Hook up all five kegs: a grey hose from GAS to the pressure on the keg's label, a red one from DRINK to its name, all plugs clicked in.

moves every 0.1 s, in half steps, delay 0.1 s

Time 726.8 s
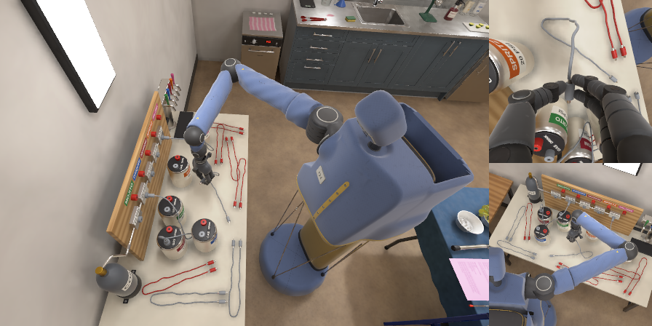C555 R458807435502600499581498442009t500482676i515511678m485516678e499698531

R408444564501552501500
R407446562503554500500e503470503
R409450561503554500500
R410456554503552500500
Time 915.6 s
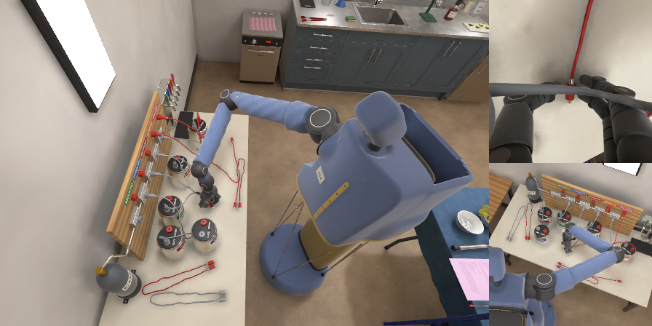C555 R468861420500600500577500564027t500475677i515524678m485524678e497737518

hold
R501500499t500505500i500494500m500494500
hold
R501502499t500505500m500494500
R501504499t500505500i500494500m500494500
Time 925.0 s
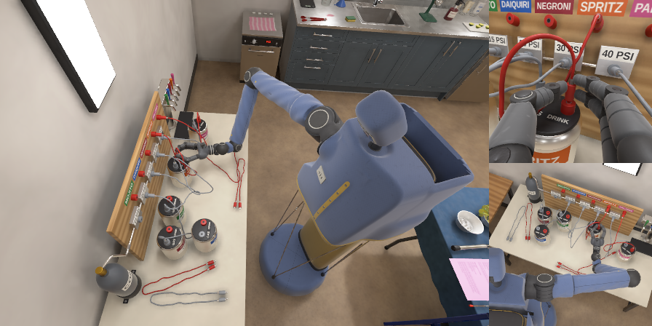C555 R421806473403494478478492597009t500484676i515514678m485517678e530723551

R504524499e506522497
R504524499
hold
hold
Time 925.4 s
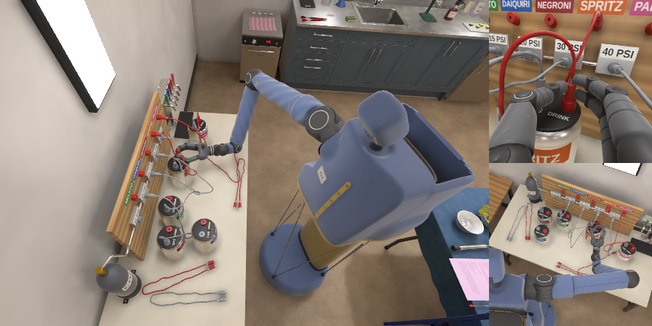C555 R421807473403492478478493597009t500484676i515514678m485517678e531726550

R503526500t500529484i500477489m500475489
R504524499t500531483m500474488
Ri500476488
Rm500473488
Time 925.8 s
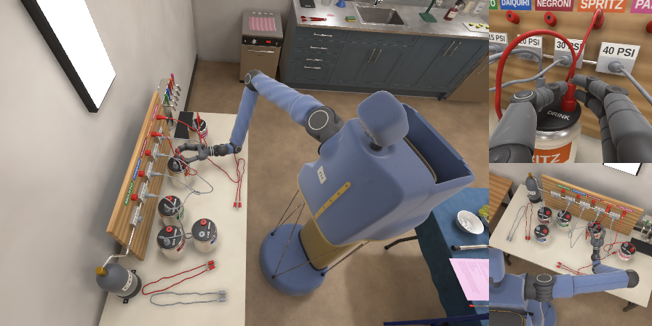C555 R420808473403492478478493597009t500484676i515514678m485517678e531727550

hold
hold
R506506500
R506492500
R506490500
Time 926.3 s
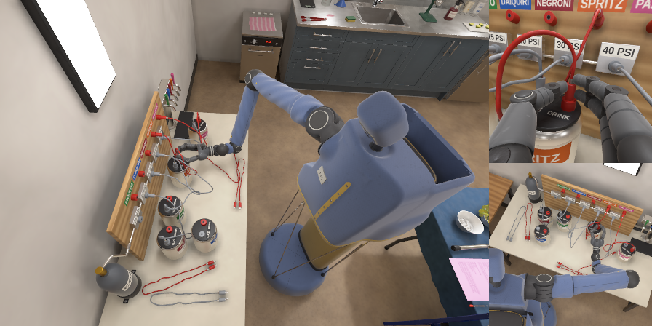C555 R420808473403493478478493597009t500484676i515513678m485517678e531726550

hold
hold
R506492497t500527485i500479490m500477489
R506494497t500514493i500491495m500488494
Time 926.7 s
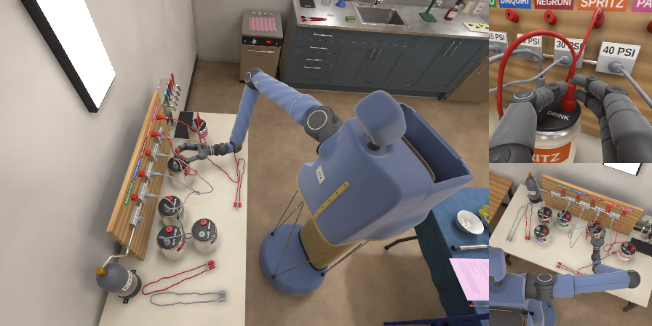C555 R421808474403494478478493597009t500484676i515513677m485517678e532725551

Rt500497500i500505500m500502499
R506496500t500491501i500510501m500507500
R511494500t500490501i500511501m500507500
R518494502t500490501i500508501
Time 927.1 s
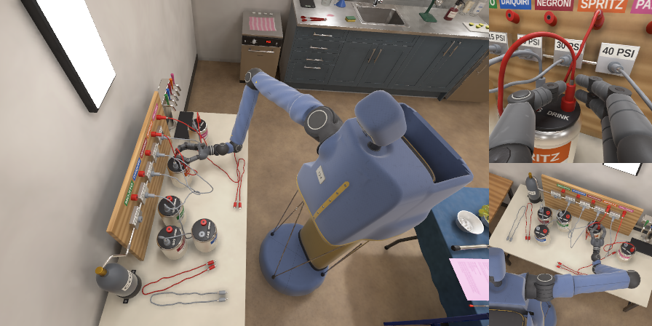C555 R421807474403494478478492597019t500479676i515520678m485521678e532725551

R528496503t500493501i500503500m500502500
R534498506t500495501
R525498503i500499500
R513496502t500499500
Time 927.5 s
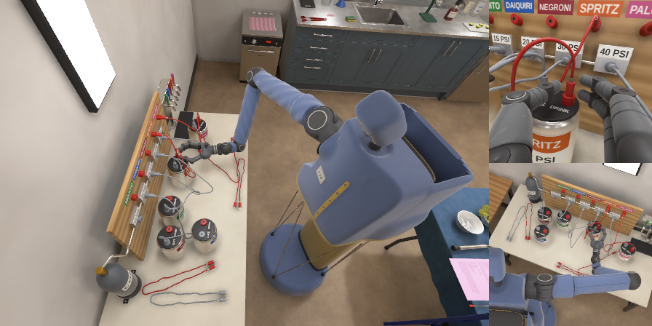C555 R426807475403494478478492597031t500471677i515525678m485524678e534724553

hold
Rt500501500
Rt500502500
Rt500503500
R504496499
Rt500502499
